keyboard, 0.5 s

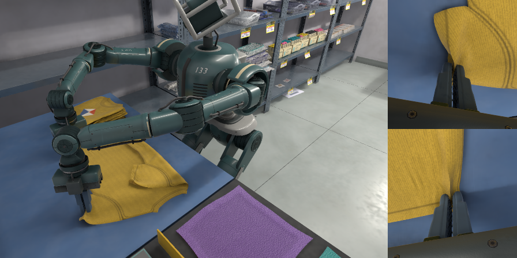R -439 600 759, -1 100 1, -75 0 -67, 4. L -303 584 478, 4 98 -18, 99 -1 14, 4. Base. Camera 1416, 0 56 83, 100 0 0

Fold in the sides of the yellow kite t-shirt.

R> d5 r9 w4 k3 j3 x4 L> d15 r29 w12 q4 j4 x4
